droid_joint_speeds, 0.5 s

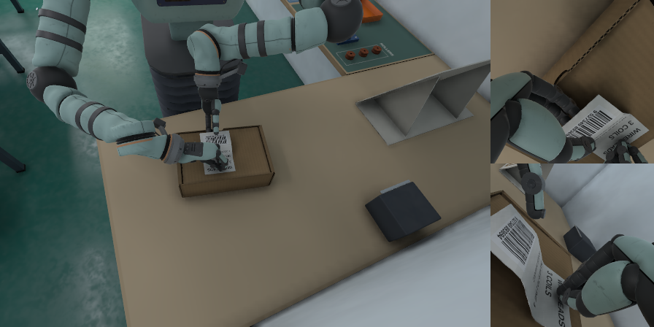R joints 48 35 -36 91 103 -58 -26, 525 -17 89, 11 41 -90, 22 88 43, 0, tips 10 38 103, 15 42 105, 4 42 105. L joints 95 30 -93 120 74 -97 -32, 444 -10 111, 95 -9 -31, 31 8 95, 19, tips 13 -24 104, 17 -57 105, 3 -54 104. Torso joints 228. Base. Camera 819 -87 628, -46 22 -86, 26 96 10

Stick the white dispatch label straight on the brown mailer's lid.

[-0.01, 0.00, 0.00, 0.02, -0.01, 0.01, 0.01, 1.00, 0.000, 0.000, 0.000, 0.000, 0.000, 0.000, 0.000, 0.000, 0.000, 0.06, 0.10, 0.05, 0.26, 0.21, -0.10, 0.40, 0.77, 0.000, 0.000, 0.000, 0.000, 0.002, 0.001, 0.000, 0.003, 0.001, 0.000, 0.000, 0.000, 0.000]
